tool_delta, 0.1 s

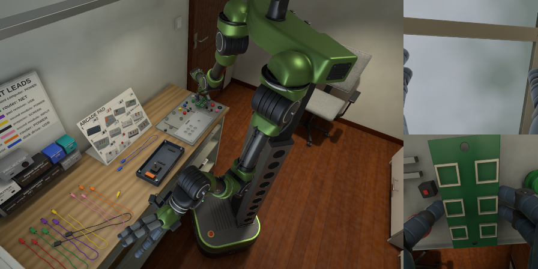R 85 1147 1469, 0 100 0, -86 0 51, 55, tips 0 -36 145, 12 36 147, -12 36 147. L -139 678 228, -73 12 -67, 9 99 8, 126, tips 0 75 145, 12 -74 147, -12 -74 147. Base. Camera 1184, 5 72 70, 100 -7 0

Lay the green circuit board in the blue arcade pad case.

R531473481500500500485t500511498i500491499m500489498 L500500500500500500500 B500500500
